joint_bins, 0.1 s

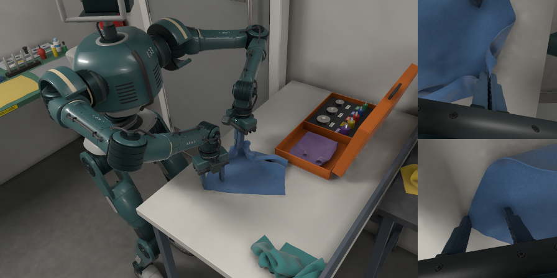R joints 87 7 -114 98 83 -67 -63, 363 28 13, 0 0 -100, 41 91 0, 54. L joints 78 57 -94 122 82 -75 -38, 359 182 70, -4 -14 -99, -97 23 1, 3. Torso joints 372. Base. Camera 968 -587 879, -55 56 -62, 76 64 -9

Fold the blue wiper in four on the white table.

128 128 128 128 128 128 128 103 128 128 128 128 128 128 128 10 128 128 128 128
